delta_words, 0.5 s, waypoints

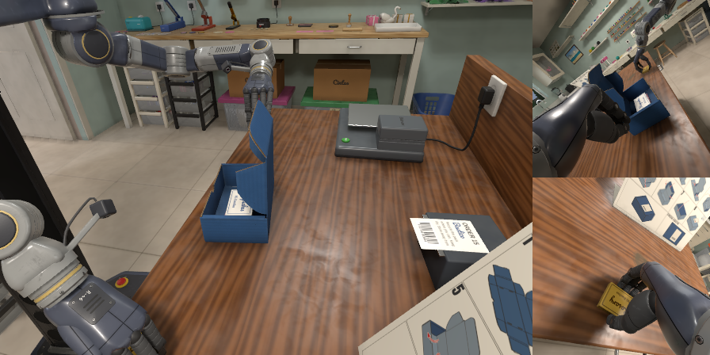R -203 433 232, 0 100 0, 91 0 -42, 49, tips 15 12 125, 21 77 126, 4 75 126, -12 76 122, -27 66 109. L -50 314 750, -4 88 -47, 7 47 88, 0, tips 14 -39 124, 21 -48 125, 4 -49 125, -13 -51 122, -28 -90 109. Base. Camera 448, -2 54 84, 100 4 0

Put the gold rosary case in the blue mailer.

R down 1 cw 1 close 19t501524496i500487498m500493498r500496500l500504500 L right 0 tipaway 0 open 1t500496498i500500499m499500500r500500500l500500500 B500500500
